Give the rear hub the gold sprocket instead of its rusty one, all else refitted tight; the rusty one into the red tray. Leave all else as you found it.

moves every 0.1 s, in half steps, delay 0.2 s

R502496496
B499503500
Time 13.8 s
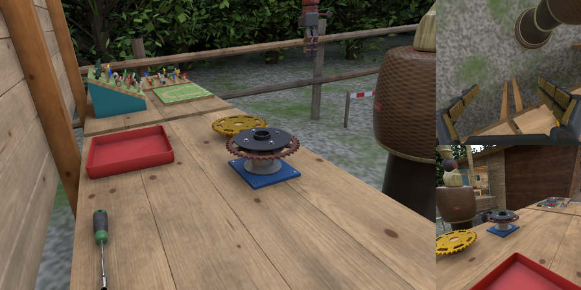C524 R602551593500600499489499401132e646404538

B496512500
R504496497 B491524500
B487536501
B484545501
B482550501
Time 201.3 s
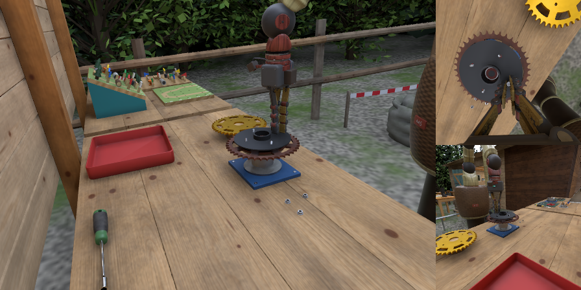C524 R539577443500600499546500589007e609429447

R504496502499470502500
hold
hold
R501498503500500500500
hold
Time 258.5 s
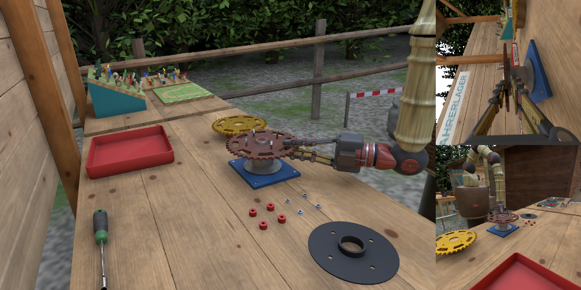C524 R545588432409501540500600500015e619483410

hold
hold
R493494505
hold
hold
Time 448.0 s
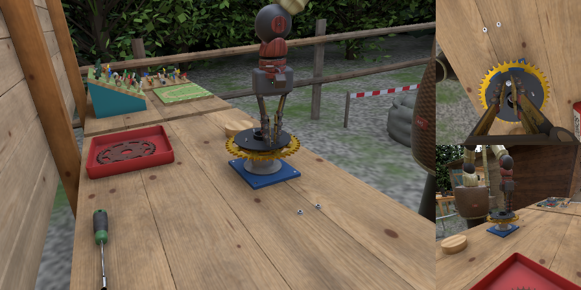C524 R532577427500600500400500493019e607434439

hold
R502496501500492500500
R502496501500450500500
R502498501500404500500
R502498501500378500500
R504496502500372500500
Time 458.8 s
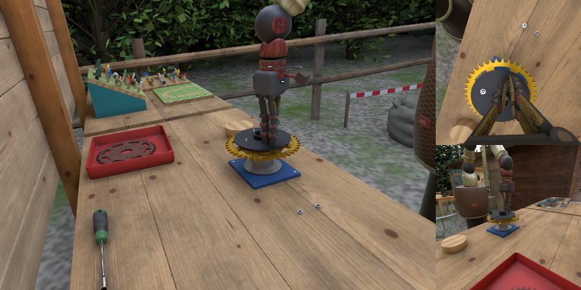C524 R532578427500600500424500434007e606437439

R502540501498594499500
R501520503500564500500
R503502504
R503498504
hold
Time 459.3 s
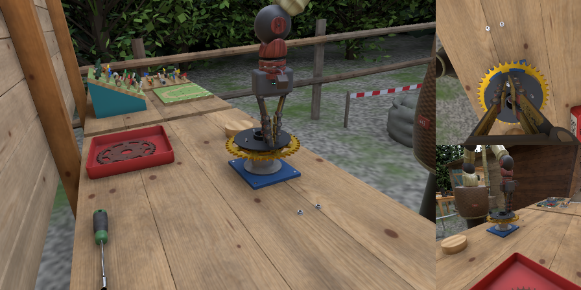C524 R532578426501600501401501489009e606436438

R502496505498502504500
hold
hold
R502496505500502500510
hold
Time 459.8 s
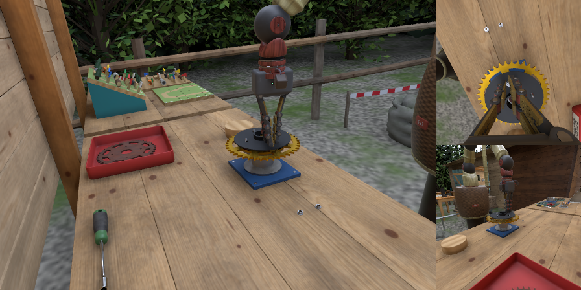C524 R532578426500600500401500489009e607435439

hold
hold
hold
R502498505
hold
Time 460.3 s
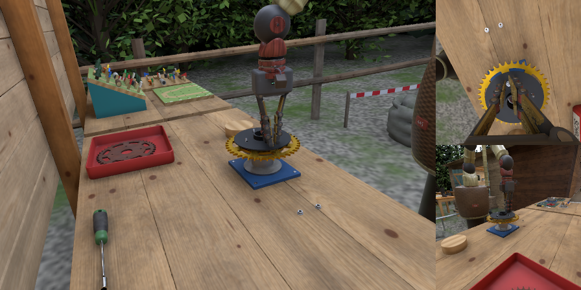C524 R532577426501600499401501490018e607435439

hold
R502494505502500501500
R502488505
R502484505
hold
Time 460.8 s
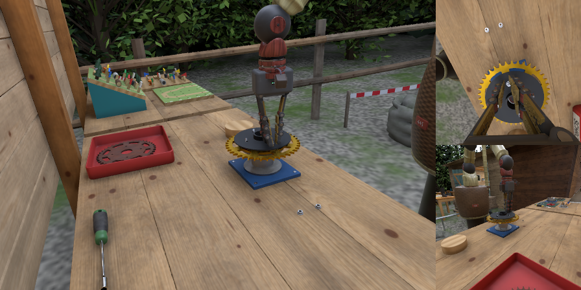C524 R532577426501600500401501489018e607434439

R501476503501500503503
R506464496500498500500
R508456475500492500500
R514466447500480500500
R524484418500470500500
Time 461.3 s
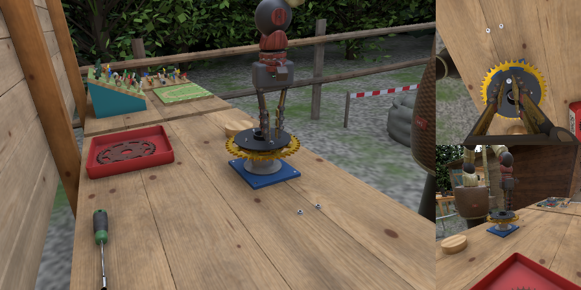C524 R532571425500600500401500487020e610430438

R525492401500464500500
R525494397500462500500
R527496398500460500500
R527504402500462500500
R526520406498464499500
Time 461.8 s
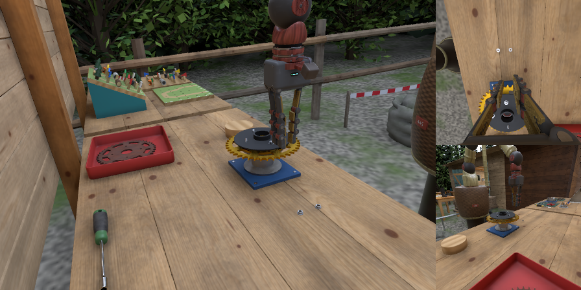C524 R537569404500600500408500462023e613429429

R520544425498472499500
R514568458498482499500
R507578486
R504574500
R501560503
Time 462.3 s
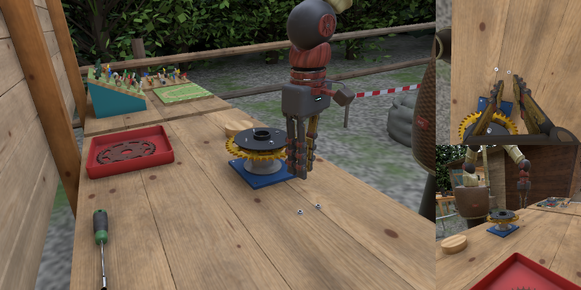C524 R542582386501600501420501441023e611438416

R503548504
R504538502
R502528501499500502500
R502516501
hold
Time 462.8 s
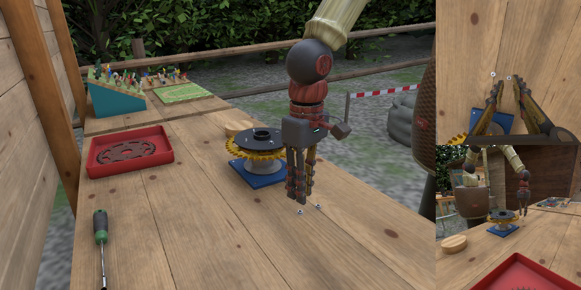C524 R542595386500600500419500441023e607447415

hold
hold
hold
hold
hold
hold
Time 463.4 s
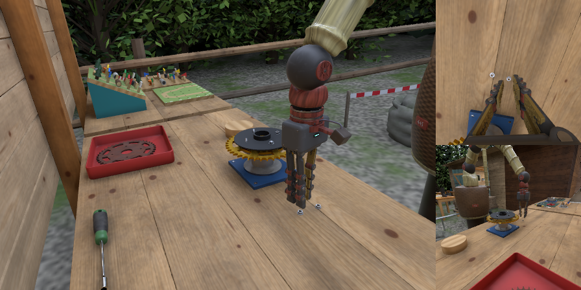C524 R542596386500600500419500441023e607447415

R502512501
R502526501
R504534502
R501530503
R501522503
R504516502
hold
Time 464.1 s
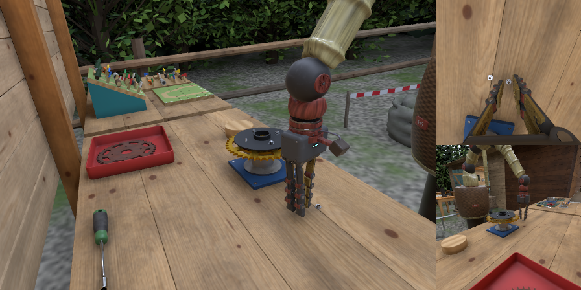C524 R541603386500600500419500441023e605453414

hold
R504498502500500500484
hold
hold
hold
hold
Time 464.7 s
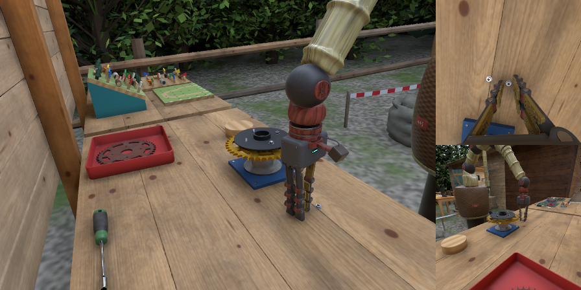C524 R542604386500600500419500441023e604454413

hold
hold
hold
hold
R501498503499500502497
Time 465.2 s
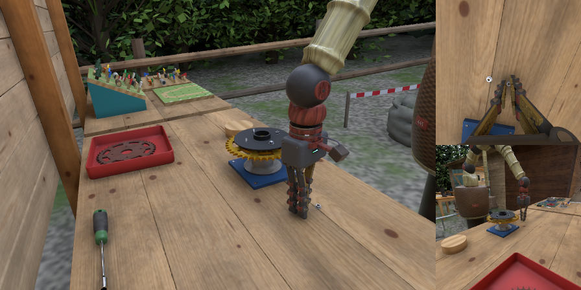C524 R542604386500600500419500441007e604454413

hold
hold
hold
hold
hold
R504480502
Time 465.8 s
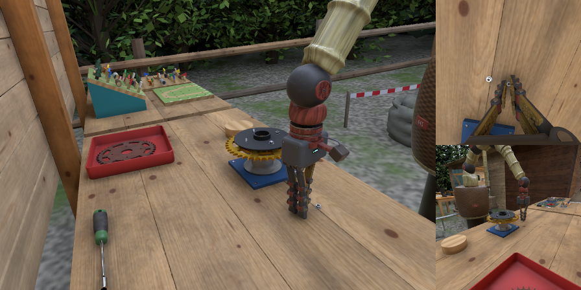C524 R542604386500600500419500441007e605454413

R504458502
R502432501500500500500
R503418504
R501402503
R500394504500498500500
R495392515500490500500
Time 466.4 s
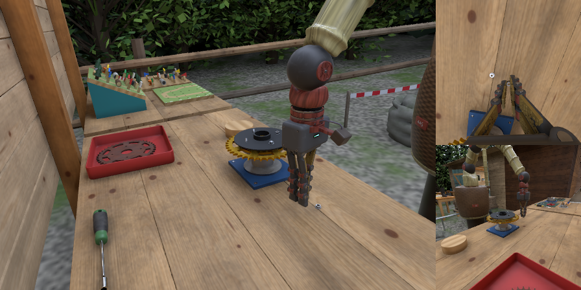C524 R542591386500600500419500441007e609442416

R487402531501480498500
R471430559501462498500
R456462581501444498500
R449488596501434498500
R446494598502432501500
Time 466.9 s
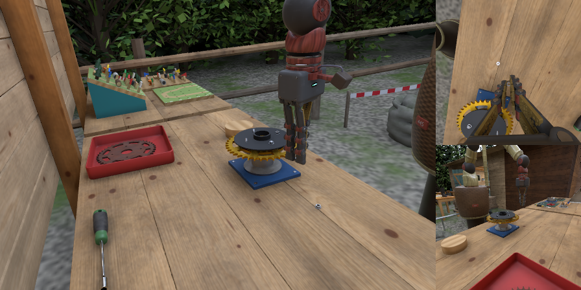C524 R539570391499600500428499430007e613431421

R450498598502432501500
R454496595502432501500
R457496590502436501500
R460496583502440501500
R463496573502448501500
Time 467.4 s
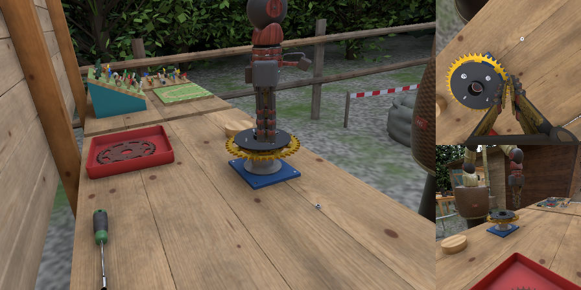C524 R525569417500600499484500401007e606435436

R470502561502456501500
R477508547502466501500
R485516535500476500500
R493518519
R500516509499496502500
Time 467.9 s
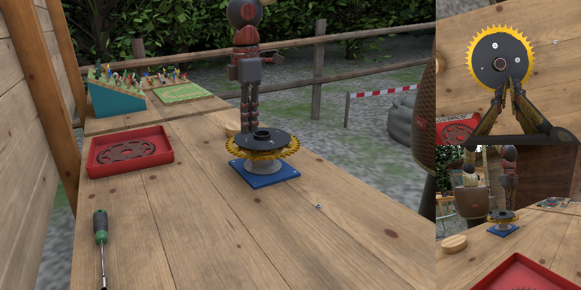C524 R516571433500600500523500403007e601439443

R504506502
R504500502
hold
hold
hold
